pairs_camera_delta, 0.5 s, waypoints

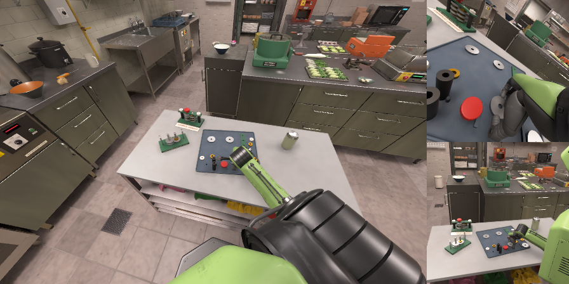R 113 108 751, 0 66 75, 22 -73 65, 26, tips 16 19 107, 16 75 107, 6 43 74, -10 40 65. Head -28 49. Camera 633, 0 -66 -75

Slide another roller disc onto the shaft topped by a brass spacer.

position x=-7 y=-15 z=-13 rotation rx=+0.0 ry=+0.5 rz=+0.6 grip=-16 thumb thumb_x=+1 thumb_y=+14 thumb_z=-3 index index_x=+2 index_y=-13 index_z=-4 middle middle_x=+0 middle_y=+0 middle_z=-5 ring ring_x=+0 ring_y=+0 ring_z=-6
